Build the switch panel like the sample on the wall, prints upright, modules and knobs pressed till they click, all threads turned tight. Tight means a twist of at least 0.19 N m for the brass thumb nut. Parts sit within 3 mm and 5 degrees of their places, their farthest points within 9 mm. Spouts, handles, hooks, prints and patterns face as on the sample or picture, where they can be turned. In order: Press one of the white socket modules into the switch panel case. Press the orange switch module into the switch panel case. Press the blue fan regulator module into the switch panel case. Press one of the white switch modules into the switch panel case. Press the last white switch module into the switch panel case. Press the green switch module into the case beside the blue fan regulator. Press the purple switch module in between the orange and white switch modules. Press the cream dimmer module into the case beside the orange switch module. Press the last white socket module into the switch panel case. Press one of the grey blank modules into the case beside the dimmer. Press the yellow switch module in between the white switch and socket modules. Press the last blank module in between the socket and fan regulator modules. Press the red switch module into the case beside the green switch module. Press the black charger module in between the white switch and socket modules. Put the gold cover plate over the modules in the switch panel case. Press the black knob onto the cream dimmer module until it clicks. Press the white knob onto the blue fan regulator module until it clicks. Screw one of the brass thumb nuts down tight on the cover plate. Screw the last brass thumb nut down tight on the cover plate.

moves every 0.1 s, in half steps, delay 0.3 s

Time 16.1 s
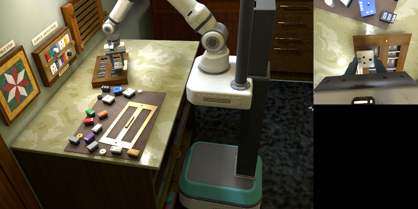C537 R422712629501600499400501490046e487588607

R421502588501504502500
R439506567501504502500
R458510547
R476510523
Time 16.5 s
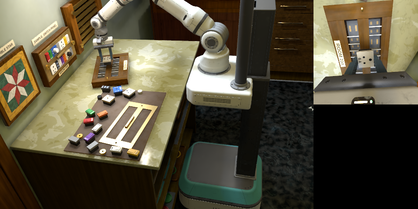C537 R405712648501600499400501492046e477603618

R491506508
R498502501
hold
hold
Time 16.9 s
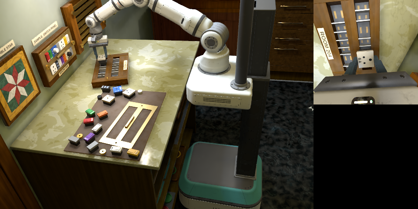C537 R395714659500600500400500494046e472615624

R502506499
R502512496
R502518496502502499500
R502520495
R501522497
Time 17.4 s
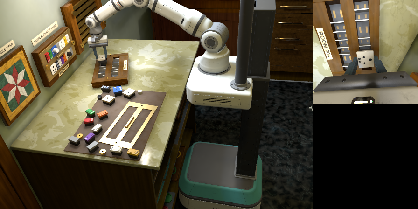C537 R395715659500600500400500494046e472616624

R502520499
R500518500
R500520500
R501524502
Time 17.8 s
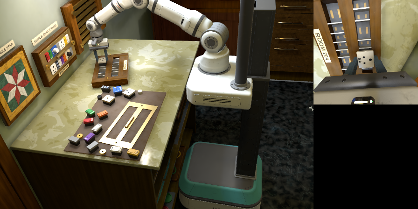C537 R395718658500600500400500495046e471617624

R501530502
R501528502
R501532502
R501536502499500498500
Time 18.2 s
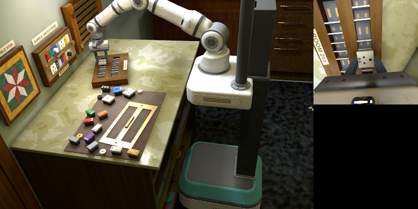C537 R395721658500600501400500495046e470619624

R501538502
hold
hold
R500516500
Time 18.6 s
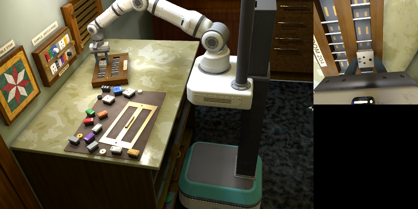C537 R395724658500600500400500495046e469621625

R500504500500500500512
R500500500
hold
hold
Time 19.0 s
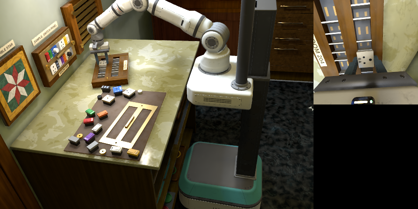C537 R395724658500600500400500495046e469621625

R502496499
R502490496
R503482489500498500500
R503470469500496500500
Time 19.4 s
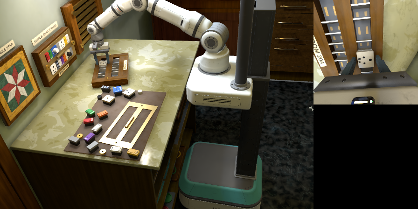C537 R395724658500600500400500495058e470620625

R506466446500494500500
R510472416500490500500
R515486393499486498504
R516496374499484498500
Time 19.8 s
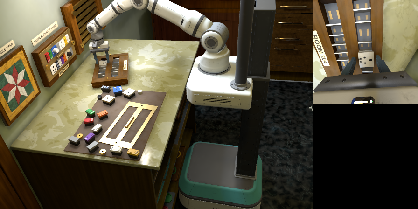C537 R395722657500600500400500494058e471617623

R516500367500484500500
R517500364500484500500
R518500366500484500500
R516500367498484501500
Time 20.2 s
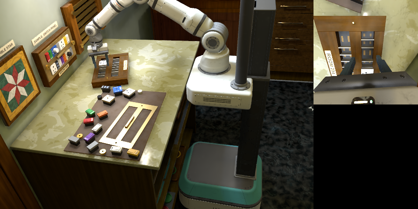C537 R398717635501600500401501485062e472607612

R516500367497484499500
R517498364499484498500
R517498364500484500500
R515500365500484500500
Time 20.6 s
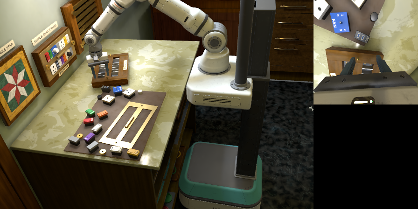C537 R402717607500600501404500473062e474599597

R516500367497484499500
R516500367497482499500
R517500368498484501500
R517504376500486500500
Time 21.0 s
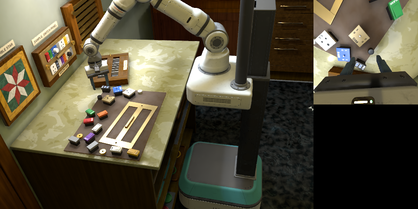C537 R405717582500600501407500464062e475596582

R514508391500486500500
R509514419500490500500
R506518446498494501500
R504514470497496499500
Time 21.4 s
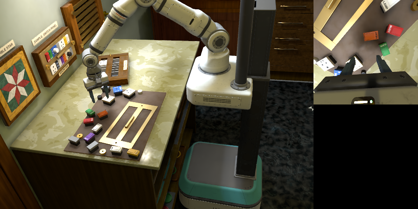C537 R409717552500600500412500452062e477597568

R502508487
hold
R501502502500500500500
hold
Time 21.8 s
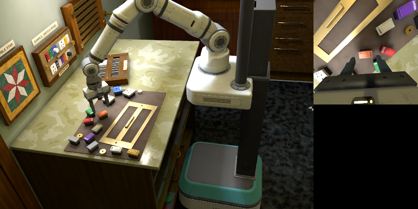C537 R411720539500600500415500447062e477599561

R500500500
R500500500
R502504499
R503512501
R503524501501500502500
R501530502
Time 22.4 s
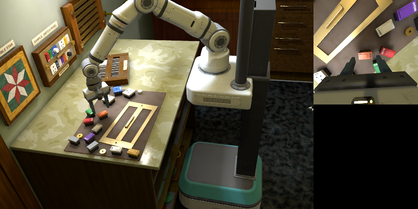C537 R411721538500600500415500447062e477600561

R500526500
R500518500500500500460
R500508500500500500460
R500502500500500500460
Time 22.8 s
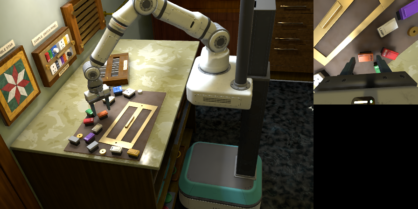C537 R411725539500600500415500447062e475602560

hold
R500500500500500500460
R500500500500500500490
R500498500500500500490
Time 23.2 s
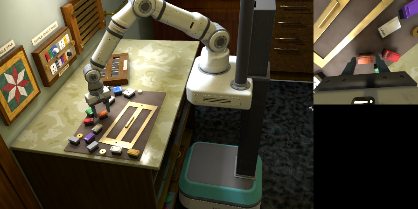C537 R411728538500600500415500447057e474603560

R501490502500498500490
R501478506500496500500
R503456521500488500500
R502440540500476500500
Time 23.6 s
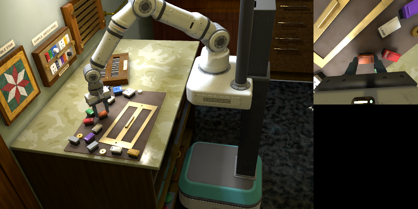C537 R411728538500600500415500447046e474603560

R503432570500456500500
R506442596500438500500
R505462619502424499500
R505482631502416499500
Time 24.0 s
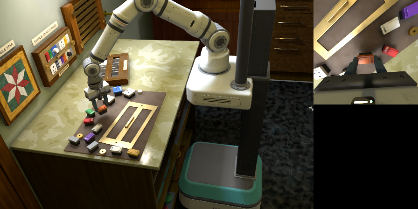C537 R411720543500600500420500439046e477598563

R505494635502412499500
R504498638502412499500
R506500637502410499500
R505500635502410499500
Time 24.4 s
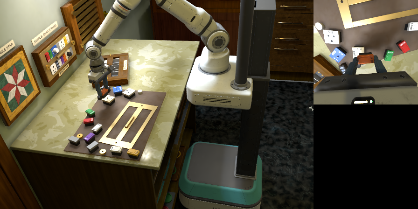C537 R412711566500600500460500408046e481590576

R505500635502412499500
R504498638502412499500
R504498638502410499500
R506500637502410499500
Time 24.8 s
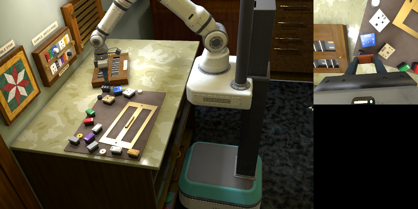C537 R413711594500600500522500403046e482589591

R505500635502410499500
R504500633501412502500
R505502623500418500500
R505504610502428499500
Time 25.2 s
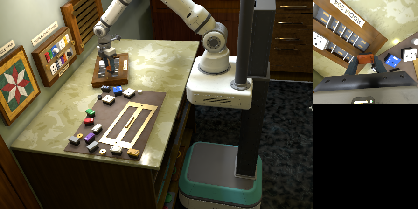C537 R414711622501600500576499435046e482591605

R503508583502446499500
R502512556501462502500
R502512529501480502500
R501506511500492500500
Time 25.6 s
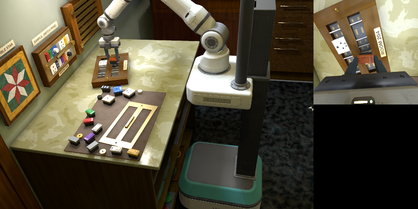C537 R414711646500600499598500481046e482596618

R501502502
hold
R500500500
hold
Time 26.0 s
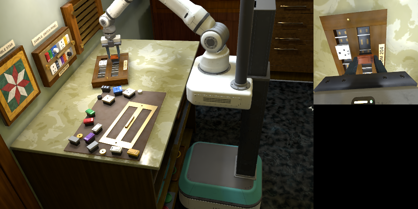C537 R415714656500600500600500505046e482599623

R500500500
R500506500501500502500
R499514498
R499520498
R499524498
R500522500
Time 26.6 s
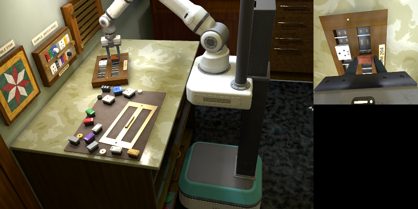C537 R415715656500600500600500505046e482600623

R500520500
R500522500
R500526500
R500530500
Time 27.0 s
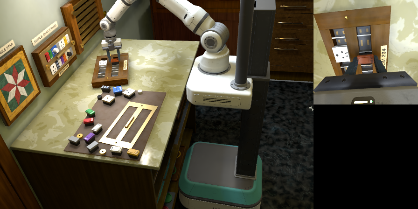C537 R414719656500600500600500505046e480602623

R500532500
R500530500
R500532500
hold
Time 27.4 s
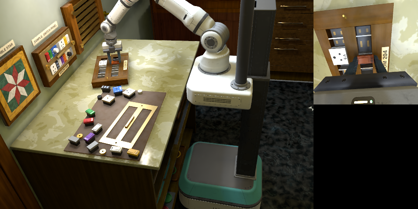C537 R414723656499600500600501505046e479604624

R500524500
hold
hold
R500512500
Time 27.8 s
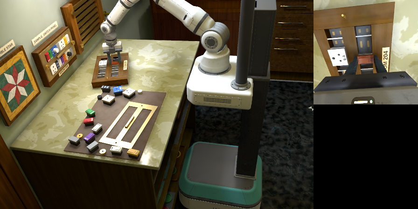C537 R414724656500600500600500505046e478605624

R500502500501500502512
R500500500
hold
R500498500
R500496500
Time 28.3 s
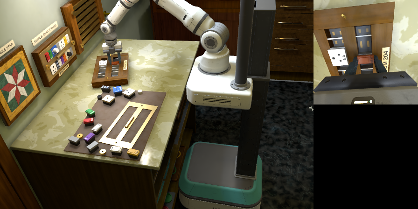C537 R414724656500600500600500505046e479605624

R500490496
R502482487
R505474468500498500500
R509470442502494499500
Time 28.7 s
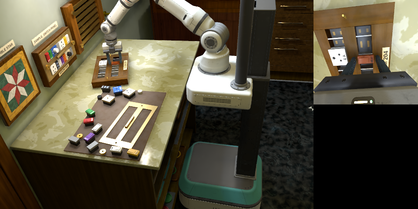C537 R414724656499600500600501505058e479605624

R513480410502492499500
R516490385500492500504
R518498370499490498500
R519500363499490498500
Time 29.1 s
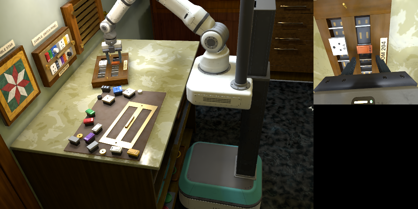C537 R416718647499600501600501508058e481600620

R520502360500490500500
R519502363498490501500
R519502372498490501500
R517506384497492499500
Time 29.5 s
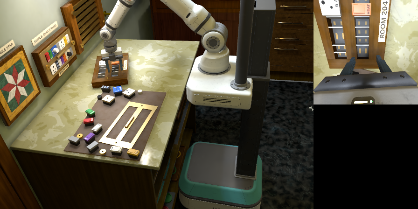C537 R419718620500600501599500514062e482592606

R512510411499494498500
R508514440499494498500
R504512470
R502508487
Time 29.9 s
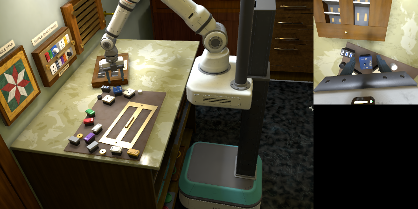C537 R423719597499600501598500520062e483588592

R501504497
hold
hold
hold
